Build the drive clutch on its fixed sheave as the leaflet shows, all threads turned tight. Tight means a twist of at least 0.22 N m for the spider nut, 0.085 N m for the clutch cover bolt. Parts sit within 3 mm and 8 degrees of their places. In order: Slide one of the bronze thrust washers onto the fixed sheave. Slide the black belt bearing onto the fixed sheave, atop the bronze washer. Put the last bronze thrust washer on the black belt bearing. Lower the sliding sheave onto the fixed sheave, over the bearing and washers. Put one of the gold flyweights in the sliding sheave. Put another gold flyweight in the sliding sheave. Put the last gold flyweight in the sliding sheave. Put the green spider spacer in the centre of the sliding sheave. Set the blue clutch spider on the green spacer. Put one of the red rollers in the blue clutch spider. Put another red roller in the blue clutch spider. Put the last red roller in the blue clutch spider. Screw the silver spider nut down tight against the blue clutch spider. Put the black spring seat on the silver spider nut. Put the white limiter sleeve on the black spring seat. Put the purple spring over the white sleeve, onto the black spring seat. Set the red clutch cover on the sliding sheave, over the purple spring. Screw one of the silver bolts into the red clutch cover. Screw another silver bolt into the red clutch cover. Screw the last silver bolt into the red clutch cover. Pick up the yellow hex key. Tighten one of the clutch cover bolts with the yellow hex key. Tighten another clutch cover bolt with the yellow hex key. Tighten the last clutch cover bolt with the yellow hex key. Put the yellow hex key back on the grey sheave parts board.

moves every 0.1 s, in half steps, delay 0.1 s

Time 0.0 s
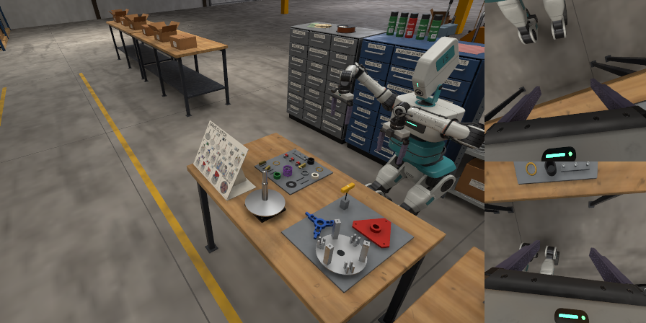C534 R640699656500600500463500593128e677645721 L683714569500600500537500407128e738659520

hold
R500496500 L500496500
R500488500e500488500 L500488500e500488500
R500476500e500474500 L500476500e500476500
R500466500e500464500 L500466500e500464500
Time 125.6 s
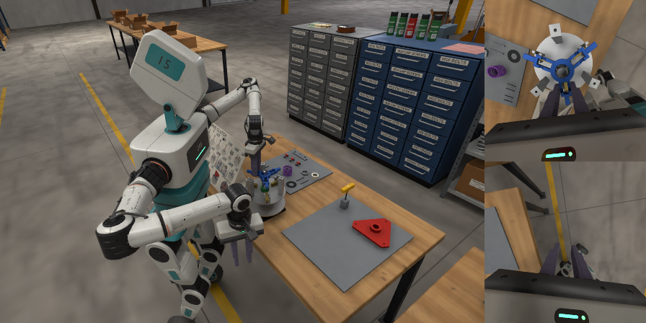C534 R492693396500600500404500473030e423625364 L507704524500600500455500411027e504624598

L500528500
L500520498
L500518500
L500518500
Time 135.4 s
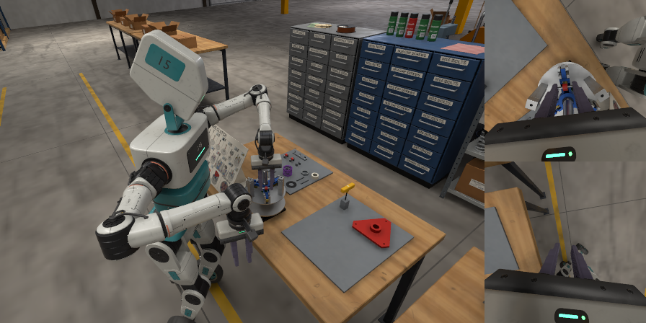C534 R492693396500600500404500473030e423625364 L518711507501600500400501494037e513626580

L500518500
L500514500500500500510
L500508500500500500509
L500502500500500500500
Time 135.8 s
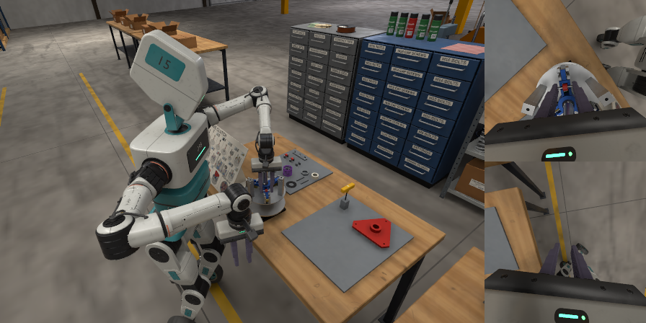C534 R492693396500600500404500473030e423625364 L518715508500600500400500494037e514627580

hold
hold
hold
hold
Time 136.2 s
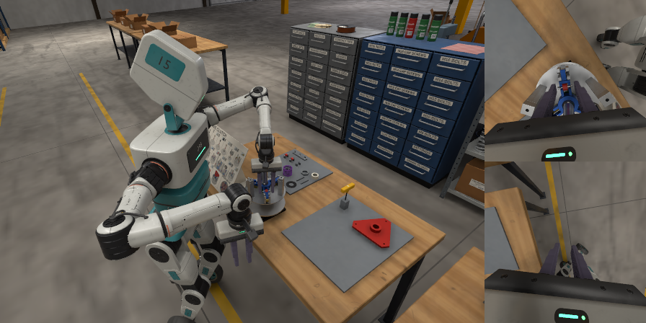C534 R492693396500600500404500473030e423625364 L518715508500600500400500494046e514628580

hold
L500482500
L500460500
L500432500
L500410502
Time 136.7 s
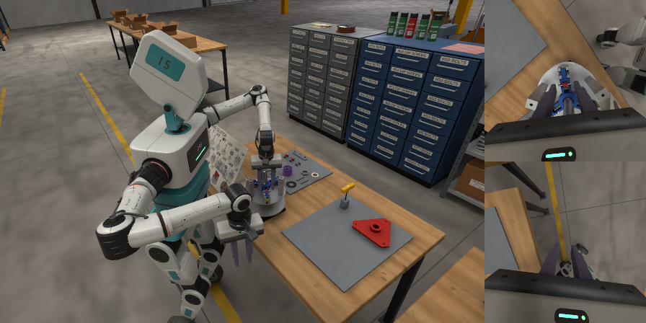C534 R492693396500600500404500473030e423625364 L518709508500600500400500494046e513626581

L508396515500498500500e476454521
L516398536500496502500e470460536
L528432569500490502500e465486559
L540474596502486500500e461512579
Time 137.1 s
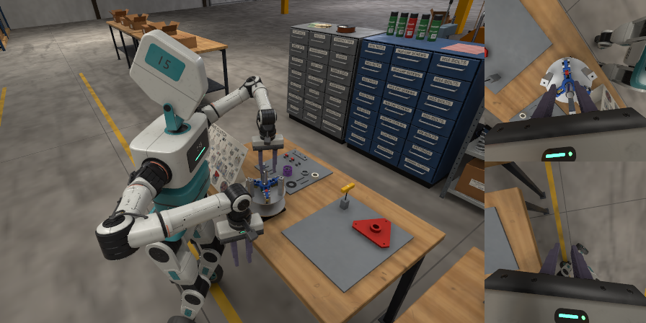C534 R492693396500600500404500473030e423625364 L520688513500600499400500492046e508617586

L543510608502486500500e461530579
L545534607502486500500e461538575
L545544607502486500500e460542567
L545544607502486500500e459540559
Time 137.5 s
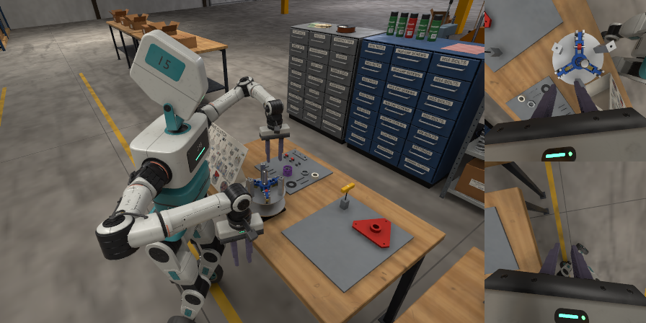C534 R492693396500600500404500473030e423625364 L530691537500600499402500481046e499623603

L545544607502486500500e460540551
L545544605502486500500e461534543
L545542605502486500500e466532534
L545540605502486500503e469526528
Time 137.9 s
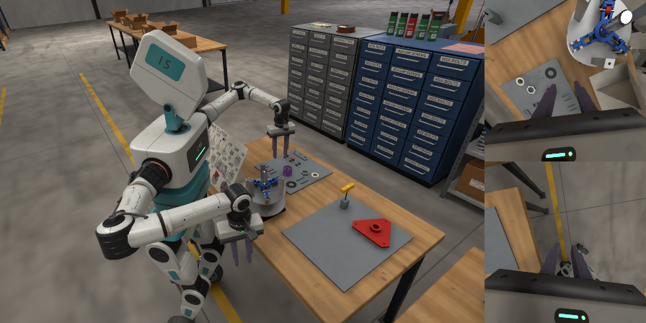C534 R492693396500600500404500473030e423625364 L540700560500600500404500471046e490631615

L545542607500486500500e474520521
L547542607500486498500
L545544605502486498500
L545544605502486500500
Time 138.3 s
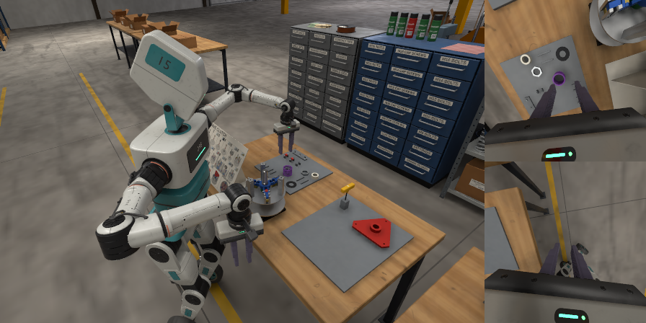C534 R492693396500600500404500473030e423625364 L549710584499600499408499461049e484637620

L545544605502486500500
L545546603502486498500
L544554596502488498500
L540562586502490498500
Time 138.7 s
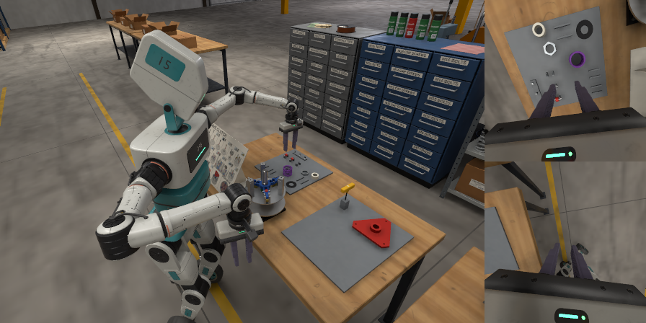C534 R492693396500600500404500473030e423625364 L559720608499600499413499451049e485640620

L529566561502492498500e531514476
L518564532
L509546511502498498500
L502528502
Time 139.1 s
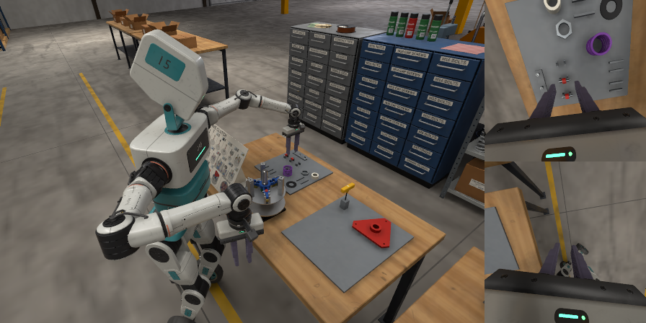C534 R492693396500600500404500473030e423625364 L564734619499600500415499447049e492644615

L502510498
hold
hold
hold
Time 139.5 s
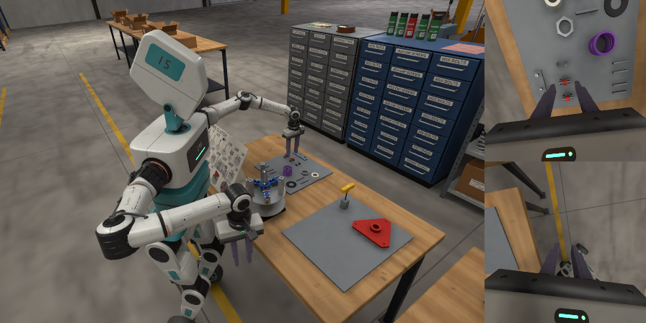C534 R492693396500600500404500473030e423625364 L564736619500600500415500447049e493645614

hold
L502514500500498500500
L502530500500496500500
L502540500500496500500
L500542500
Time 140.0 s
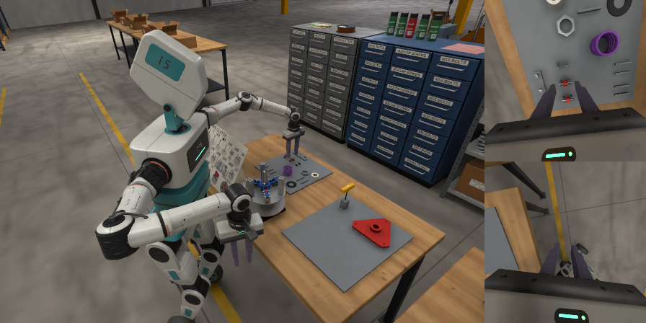C534 R492693396500600500404500473030e423625364 L564739619500600500416500445049e494646613

L500532500
L500518500500500498477
L500506500
L500502500500500500500
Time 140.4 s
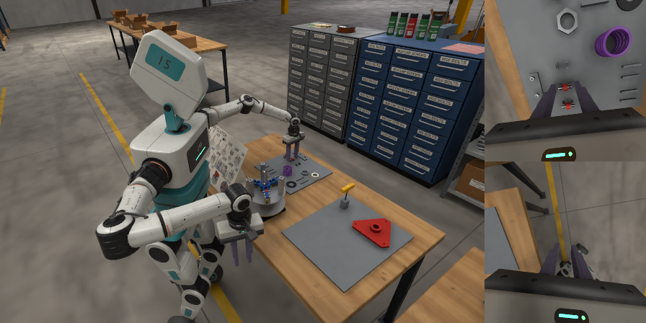C534 R492693396500600500404500473030e423625364 L564746619500600500417500445049e496649612

hold
hold
hold
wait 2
L500484500
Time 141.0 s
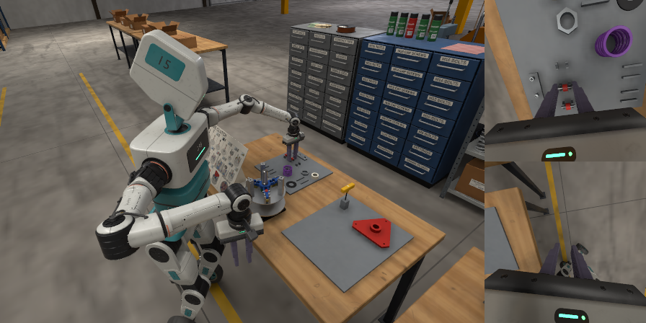C534 R492693396500600500404500473030e423625364 L564747619500600500417500444037e496649611

L500462500
L498434496
L495414491500498500500
L485400476500496502500
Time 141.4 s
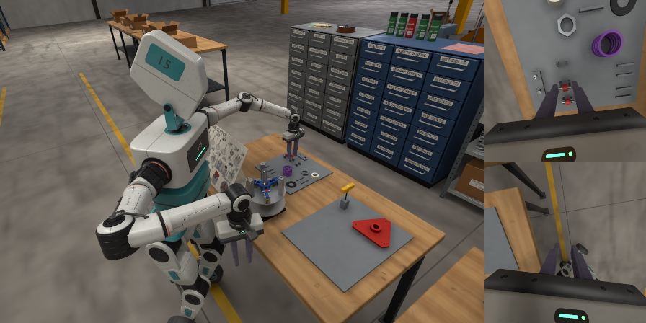C534 R492693396500600500404500473030e423625364 L564738619501600500417501445037e493646614

L473398459500494502500
L461410440500490502500
L451426423498488502500
L445444412498486502500e468490518
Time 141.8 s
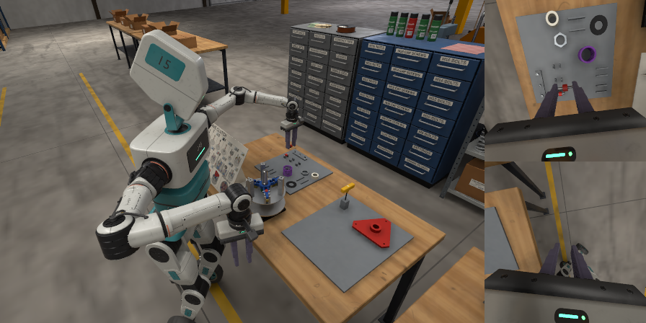C534 R492693396500600500404500473030e423625364 L559717610501600501420501440037e484640620

L440456404498484502500e475490513
L438462401498484502500
L438462401498486502500
L438462401498486504500
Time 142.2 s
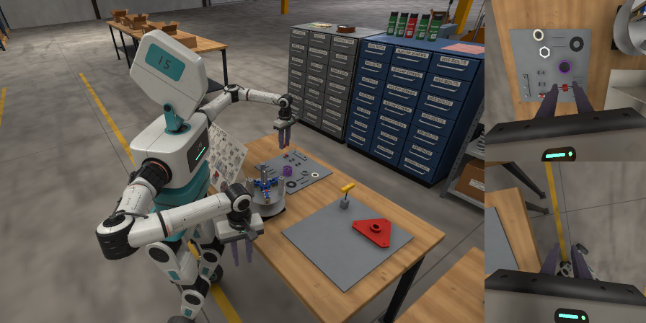C534 R492693396500600500404500473030e423625364 L546706590502600501427502432037e478638624

L438462399498484504500
L438464399498484502500
L438464401498484502500e524468481
L438462401498484502500e531462474
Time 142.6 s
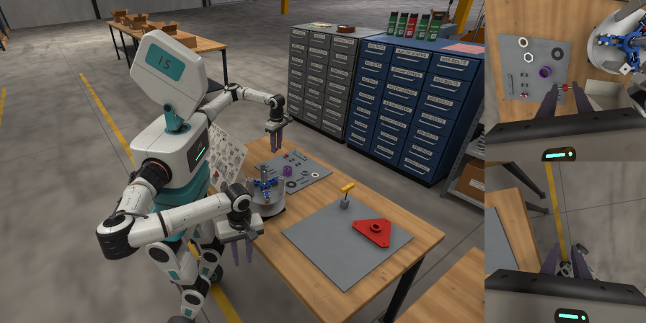C534 R492693396500600500404500473030e423625364 L533697568501600501435501424037e481636622

L438462401498486502500e538460465
L438464399498486502500
L438468399498484502500
L438488399498484502500
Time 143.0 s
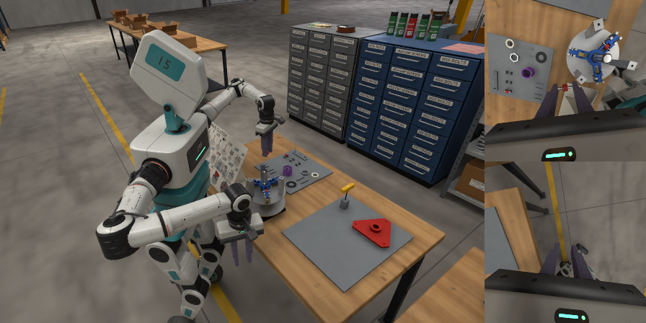C534 R492693396500600500404500473030e423625364 L520689547501600501444502417037e489627615

L440516404498486502500
L455558427498490504500e546486444
L470590453497494504500e537510457
L485592478496496502500
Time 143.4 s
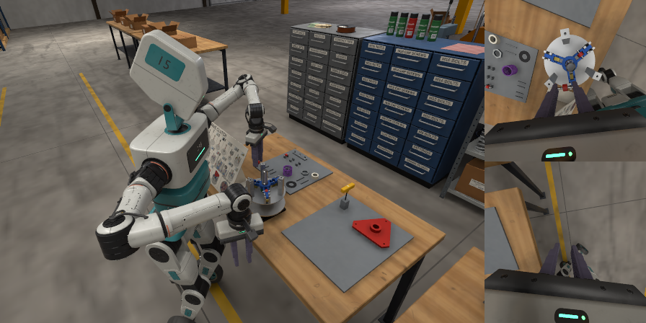C534 R492693396500600500404500473030e423625364 L508695527500600502454502411037e501620599

L493578493
L498552496
L498528498
hold
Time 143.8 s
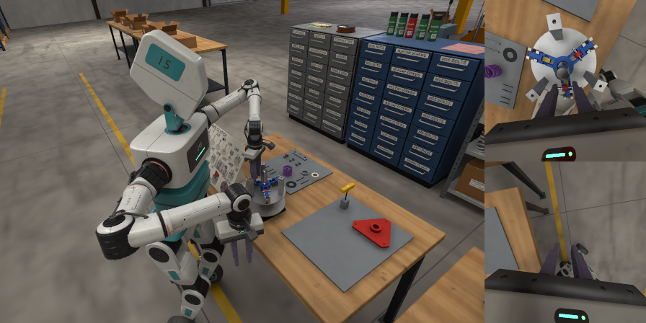C534 R492693396500600500404500473030e423625364 L506709525500600500455500411037e504625598

L500504500
hold
hold
hold
